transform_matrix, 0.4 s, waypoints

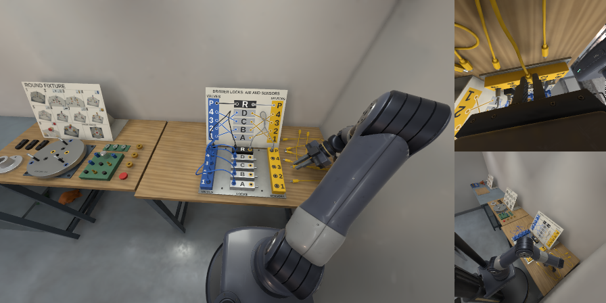R 435 -137 72, -11 65 -75, -99 -16 0, 13. Base. Camera 17 157 663, 63 4 -78, 6 -100 0
matrix: 0.125 -0.987 -0.105 0.435 -0.744 -0.164 0.648 -0.137 -0.657 -0.003 -0.754 0.072; gripper: 0.013
base: 0.000 0.000 0.000

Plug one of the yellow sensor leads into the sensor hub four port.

matrix: 0.346 -0.930 -0.125 0.448 -0.874 -0.368 0.317 -0.115 -0.341 0.000 -0.940 0.230; gripper: 0.000
